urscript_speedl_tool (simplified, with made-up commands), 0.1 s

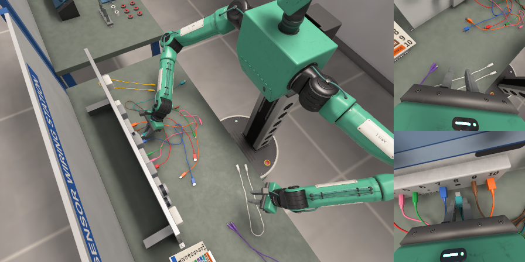R -234 1161 616, -50 82 -29, -50 1 87, 16. L 271 1033 246, -54 81 21, 37 0 93, 28. Base. Camera 1216, 3 88 48, 100 -3 0

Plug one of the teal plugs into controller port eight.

right: speedl(in_tool([0.042, 0.005, 0.031, 0.00, 0.00, 0.00]), a=5)
right: rq_move(255)
left: speedl(in_tool([0.000, 0.000, 0.000, 0.00, 0.00, 0.00]), a=5)
left: rq_move(190)
set_base([0.000, 0.000, 0.00])
